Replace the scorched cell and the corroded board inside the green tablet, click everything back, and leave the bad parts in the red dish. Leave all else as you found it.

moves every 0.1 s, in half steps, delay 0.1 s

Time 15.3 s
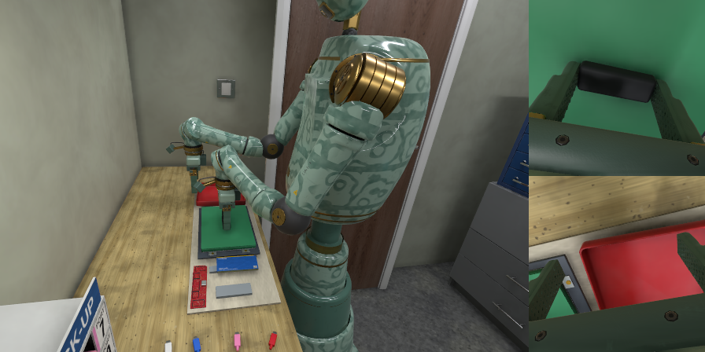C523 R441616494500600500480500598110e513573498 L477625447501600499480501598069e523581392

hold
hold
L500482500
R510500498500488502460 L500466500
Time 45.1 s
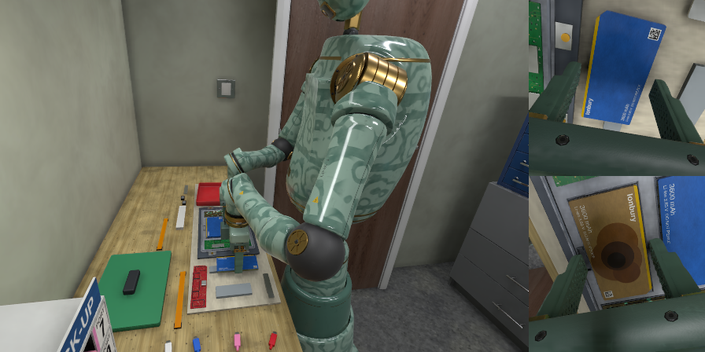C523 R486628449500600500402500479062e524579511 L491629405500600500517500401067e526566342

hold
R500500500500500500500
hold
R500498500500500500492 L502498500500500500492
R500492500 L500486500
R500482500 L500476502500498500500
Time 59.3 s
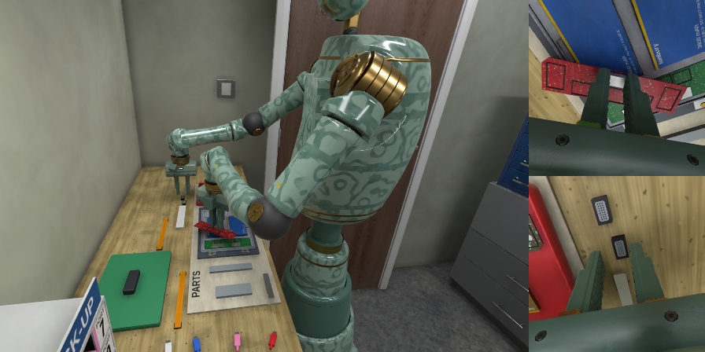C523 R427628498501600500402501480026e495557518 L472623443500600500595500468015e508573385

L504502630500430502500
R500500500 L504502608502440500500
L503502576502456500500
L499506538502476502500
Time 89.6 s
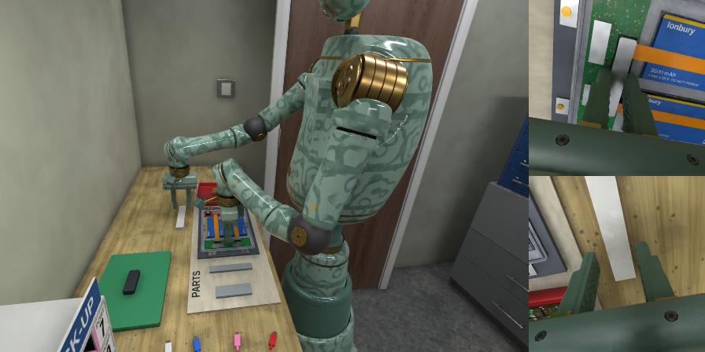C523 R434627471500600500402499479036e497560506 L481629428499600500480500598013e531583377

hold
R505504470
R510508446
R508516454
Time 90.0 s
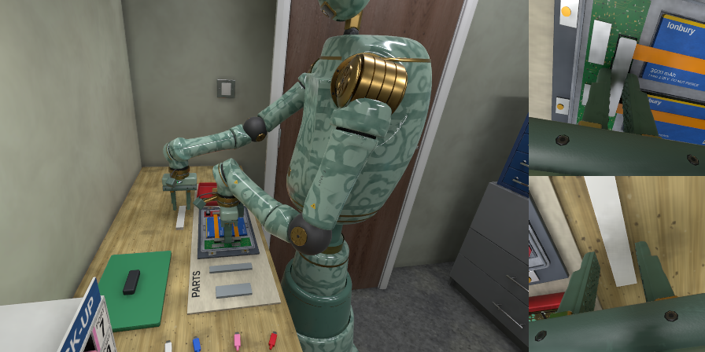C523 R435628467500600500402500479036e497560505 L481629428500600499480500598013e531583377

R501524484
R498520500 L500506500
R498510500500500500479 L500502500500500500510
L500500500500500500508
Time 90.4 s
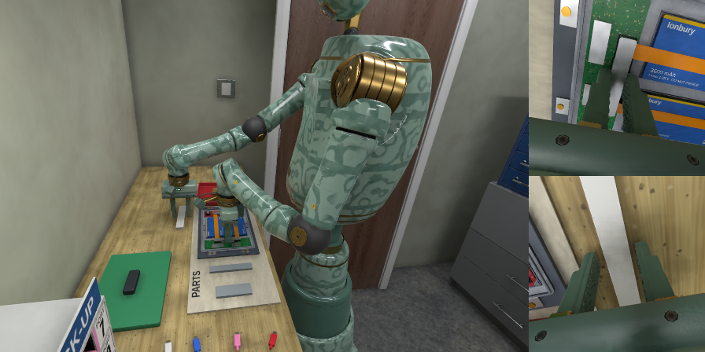C523 R436632463500600500402500479036e496559499 L481629428500600500480500598016e531583377

hold
hold
R500496502 L500496500
R502486500500500500491 L500484500
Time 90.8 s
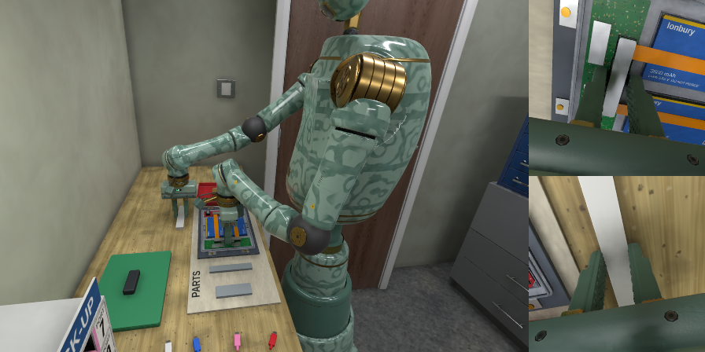C523 R435632463500600500402500479023e496558499 L481628428500600500480500598021e531583377

R504472498500504500500 L498474496
R520458493500522500500 L477474479
R539452485500542500500 L453480458500500500540
R559464478500562500500 L426484434500500500540
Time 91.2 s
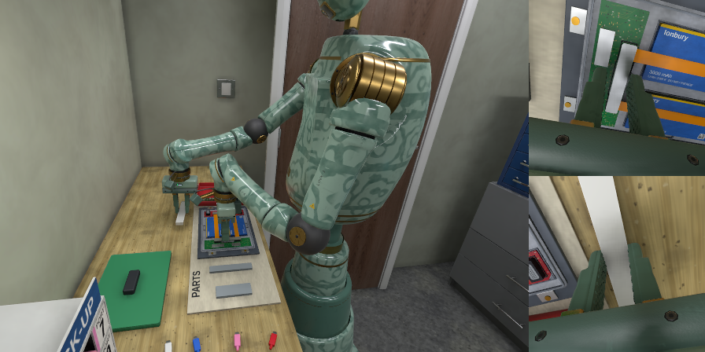C523 R439624462499600500400499494023e500563503 L476624424500600500480500598021e529582376

R573480471500576498500 L407484419500500500540
R581494471500586498500 L399484413500500500537
R581498469500588498500e562544486 L399488413
R581502469500586498500e565540478 L401494413
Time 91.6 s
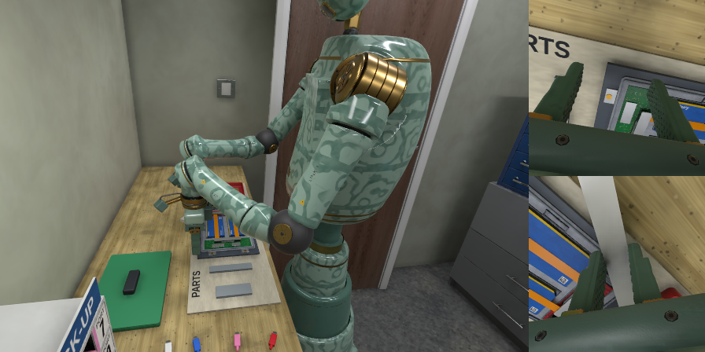C523 R453621457499600500410499543023e509570503 L459621409500600500480500598079e520578371

R581502469500586498500 L401498413
R579502469500586498500 L401504413
R577502469500584500500e567526474 L403506415
R565502474502570500500e540516495 L420508429
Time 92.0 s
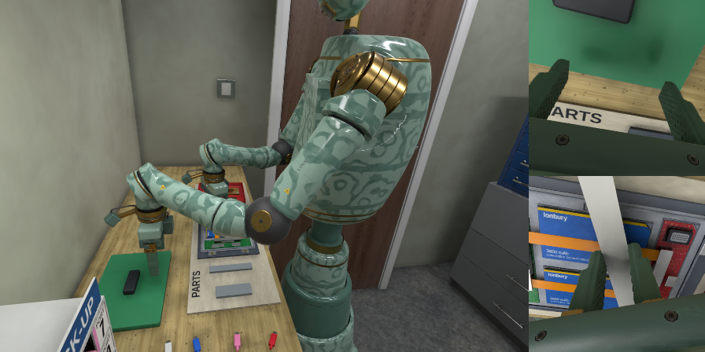C523 R471622450499600499458500591023e527579496 L436622389501600500480500598088e504567367

R547504484502550498500e524510501 L442506448
R526506491500526498500 L469504473
R510506496
L500500500
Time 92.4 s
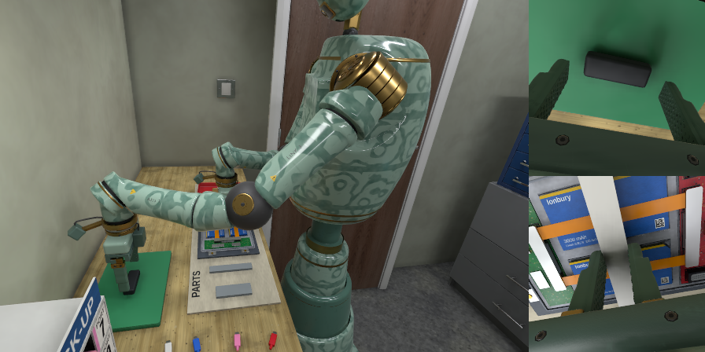C523 R477623447499600500479500598023e530581496 L428622382500600500480500598088e499562367

hold
hold
hold
R500512500
R500524500
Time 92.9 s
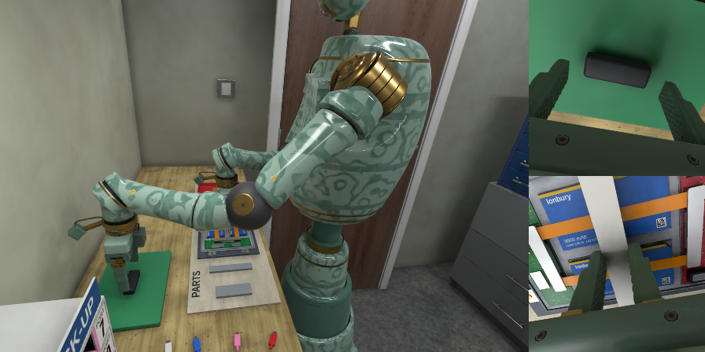C523 R477623447499600500479500598023e530581496 L428622382500600500480500598088e499562367

R500526500
R500520500498500500500
R500516500
R500516500
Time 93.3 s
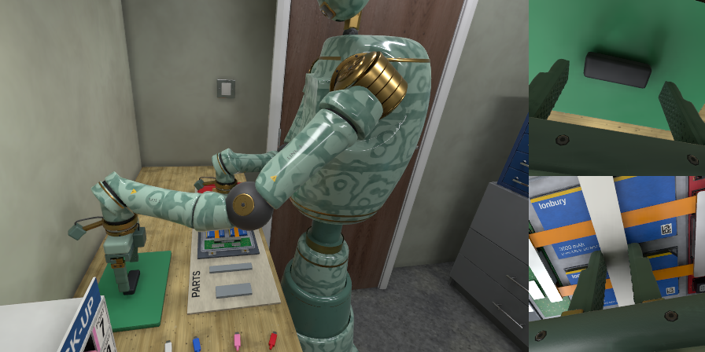C523 R477628447500600500479500598023e529581498 L428622382500600500480500598088e499562367

R500516500
hold
hold
L498500500
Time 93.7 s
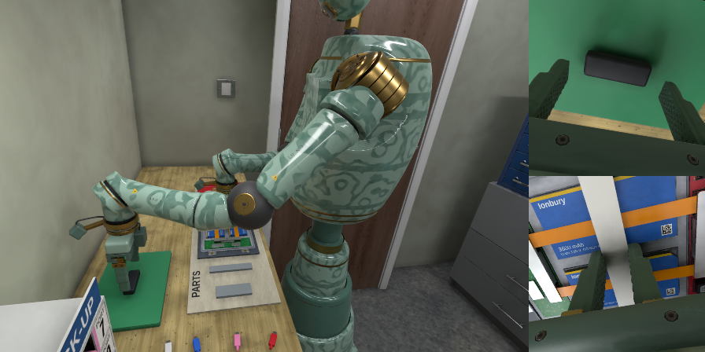C523 R477628447499600500479500598023e529581498 L428622382499600500480500598088e499562367

L498504500
L498524500
R500514500 L500544500
R500508500 L500538500
R500502500500500500511 L500518500500498500473
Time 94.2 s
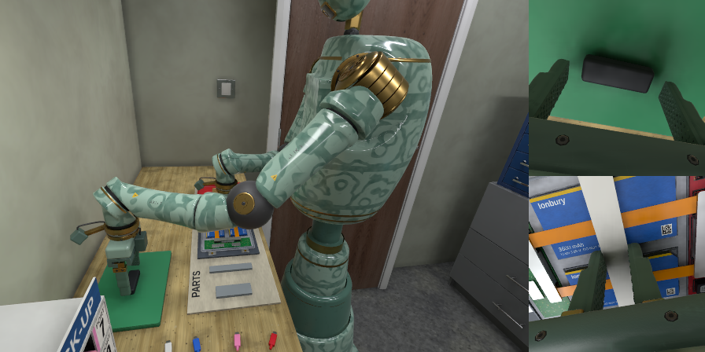C523 R477628447499600500479500598023e529581498 L428627382500600500480500598088e498562369

R500500500 L498502500
hold
hold
R500496502 L502496500
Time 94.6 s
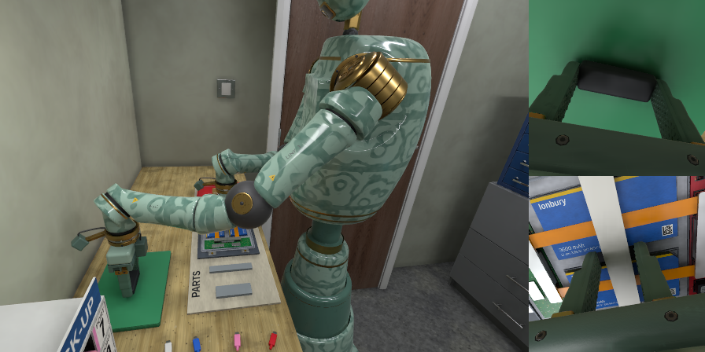C523 R477628447500600500479500598034e529581498 L428629382500600500479500598069e498563369

R500484502 L502484500
R500472504 L504474504
R491466526 L519472525
R478466557500500500540 L540476551
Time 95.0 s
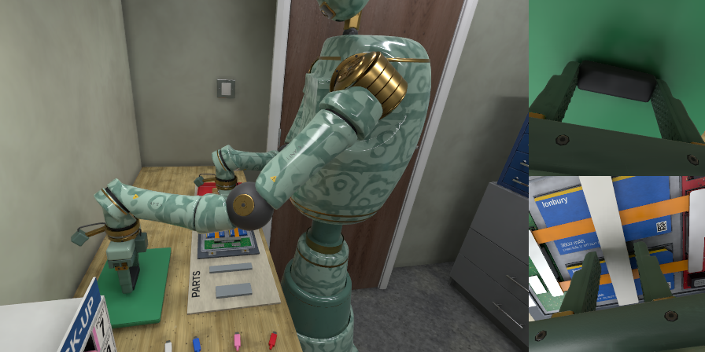C523 R476623449499600500479500598034e530581497 L429625384499600500479500598069e500564368

R465462589500500500540e493500538 L559476578
R458460610500500500540e488498546 L571474596
R454462618500500500536e484496549 L578480605
R452468620e482496549 L580488605
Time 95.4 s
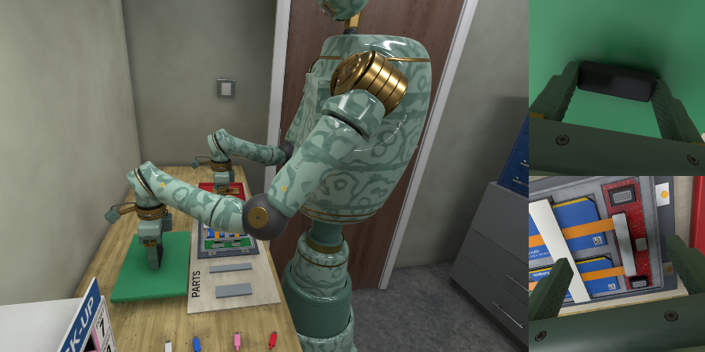C523 R468615470500600499479501598110e528581506 L443620402499600499480500598069e509571372

R452474618e476492553 L580492603
R454482614 L580494605
R463488593 L580496605
R474492569 L580498605
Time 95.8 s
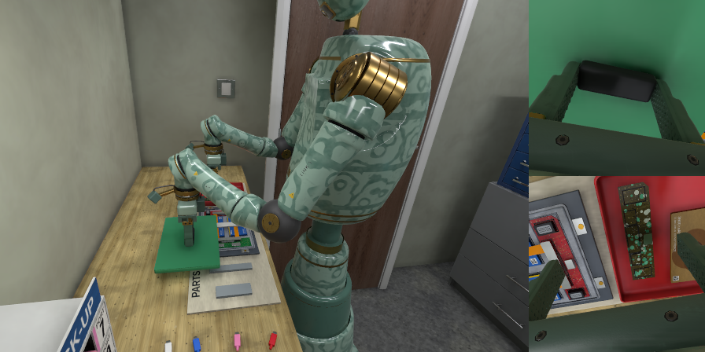C523 R459611491500600499479501598110e525580515 L457619421499600500479500598069e515576378

R487496536 L580498603
L575500599
L563502582
L546504560
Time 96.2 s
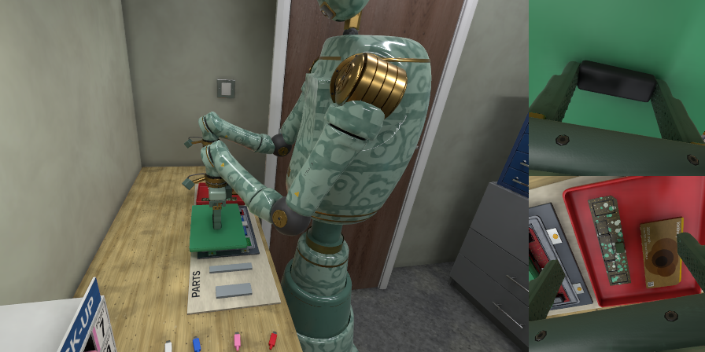C523 R457611498500600499479501598110e523578520 L474620443500600499479501598069e524581393

L525506531
L508506510
hold
L500500498
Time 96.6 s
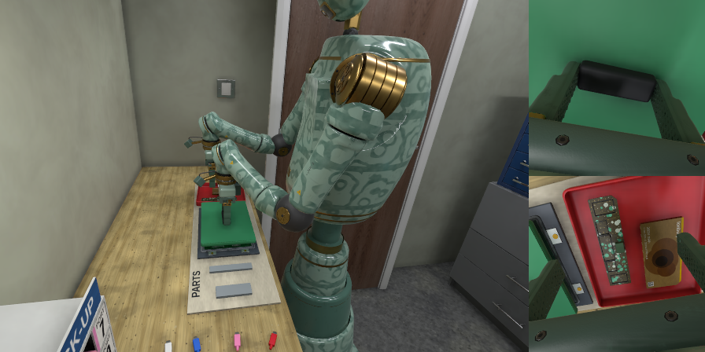C523 R457611498500600499479501598110e523578520 L477621447500600500480500598069e525581395

R500498500
hold
L500500500
L500510500
L500522500
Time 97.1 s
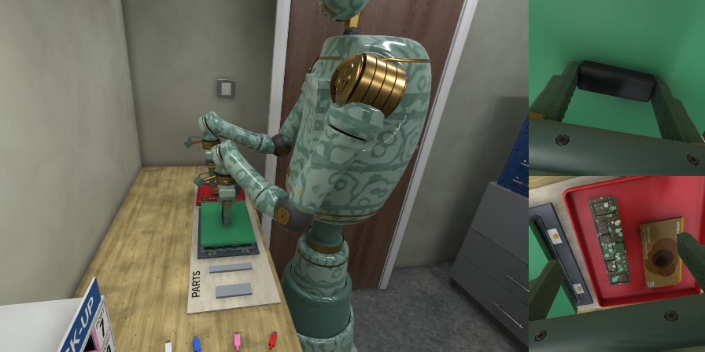C523 R457611498500600499479501598110e523578520 L477622447500600500480500598069e525581395

L502526500
L502524500
L500522500
L502526498
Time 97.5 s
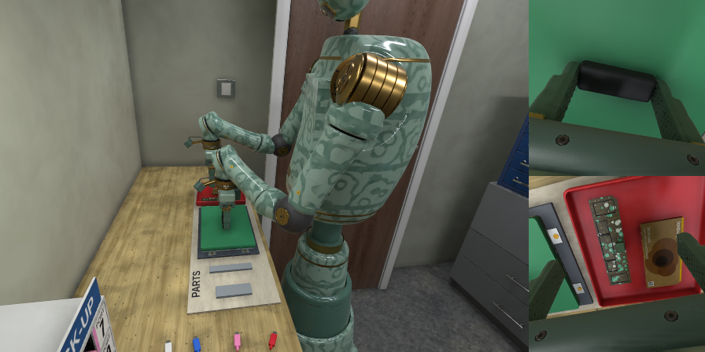C523 R457611498499600499479500598110e523578520 L477625447500600500480500598069e524581394

L502528498
L502526498500500500500
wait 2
L502514500
L502502500500500500519
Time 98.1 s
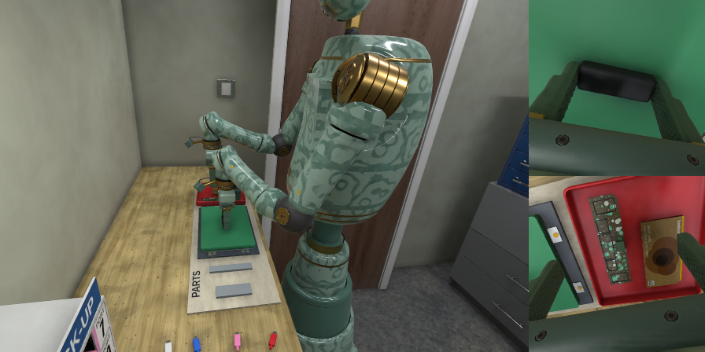C523 R457611498499600499479500598110e523578520 L477625447500600500480500598069e524581394

L502500500
hold
hold
L500496500
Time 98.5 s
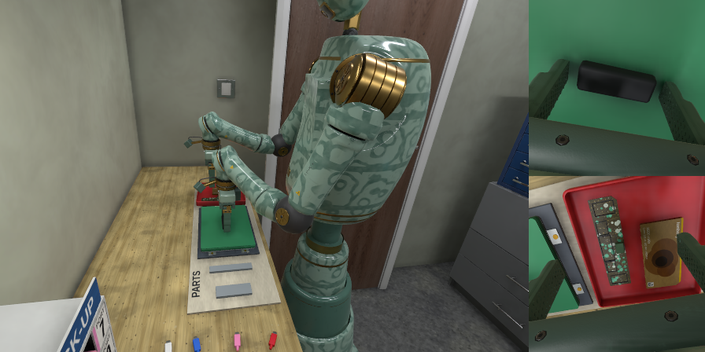C523 R457611498500600499479501598110e523578520 L477625447500600500480500598088e525581394

L500480500e496498498
L502460498e502498504
L515444483
L529438467500500498522
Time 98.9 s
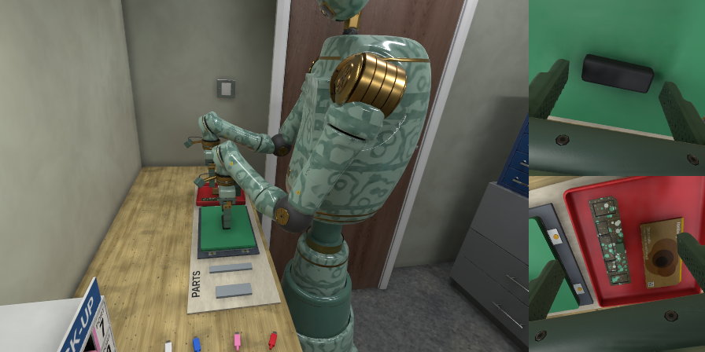C523 R457611498500600499479501598110e523578520 L477620447499600500480500598088e525581394

R502500500 L535438457500500500500e527510483
L532438455500500502500e453486410
L532440453e399460365
L532452451e402446377
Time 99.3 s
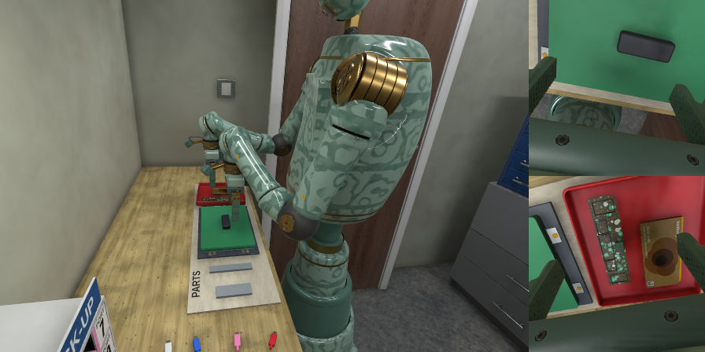C523 R457611498500600499479501598110e523578520 L485605438498600501480499598110e521579380

L531464459e429448412
L521478477498500496500e462466453
Le483484483
hold
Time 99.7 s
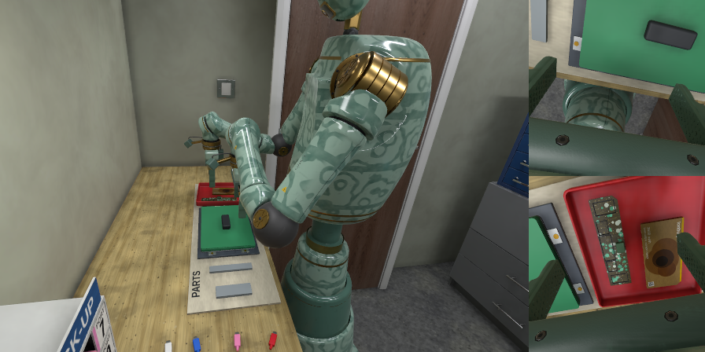C523 R457611498500600499479501598110e523578520 L489600432499600500480500598110e512573369

L500500498
hold
hold
hold
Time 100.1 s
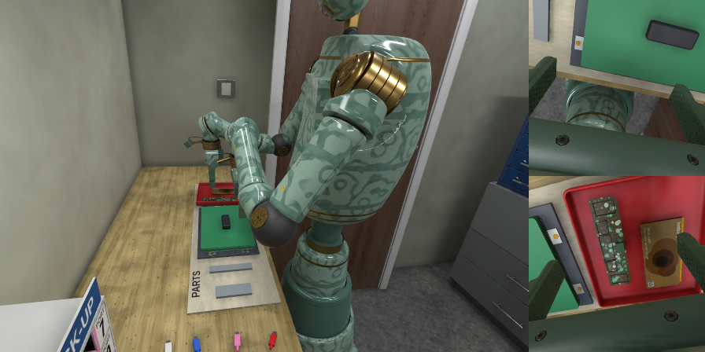C523 R457611498500600499479501598110e523578520 L489600432499600500480500598110e511572368

hold
L500500500
hold
hold
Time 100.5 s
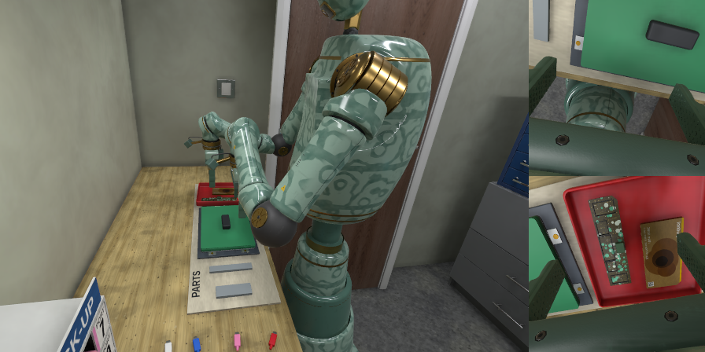C523 R457611498500600499479501598110e523578520 L489600432499600500480500598110e511572368

hold
hold
hold
hold
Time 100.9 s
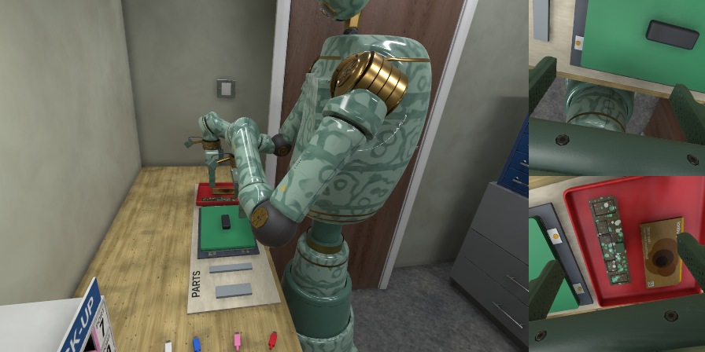C523 R457611498500600499479501598110e523578520 L489600432499600500480500598110e511572368

done
